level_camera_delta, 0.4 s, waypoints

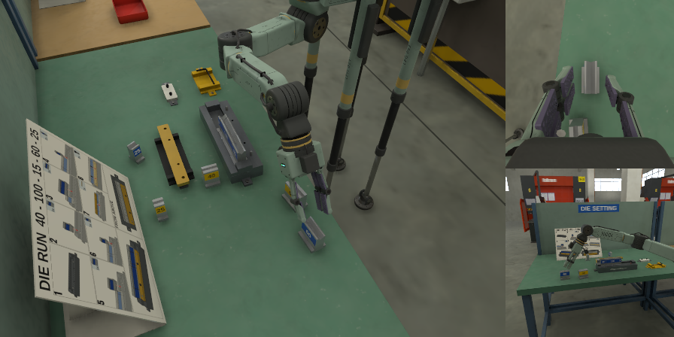R 130 723 519, 25 84 -49, -89 0 -46, 46. Base. Camera 824, 0 75 66, 100 0 0

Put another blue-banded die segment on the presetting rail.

R505551487500500500500 B500500500
